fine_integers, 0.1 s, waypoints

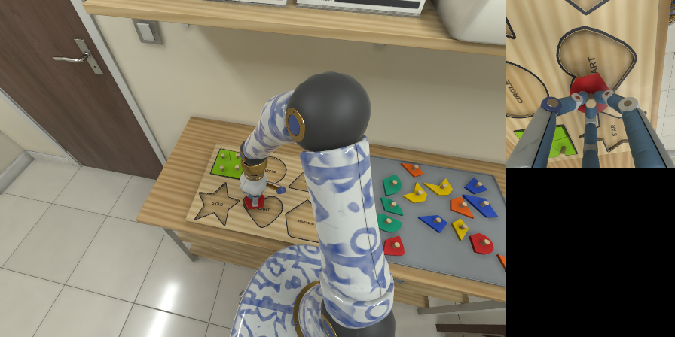R 377 234 817, -1 -1 -100, -72 70 0, 8, tips 0 -12 147, 11 7 146, -9 5 146. Base. Camera 11 165 1527, 56 11 -82, 20 -98 0
37666,23354,81712,12193,-28862,101,766,0,-1226,14668,1116,653,14645,-890,519,14589,0,0,0

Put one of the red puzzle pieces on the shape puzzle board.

37501,23427,79991,13069,-28477,106,0,0,-272,14220,40,-149,14012,58,-58,14000,-1,-3,-1
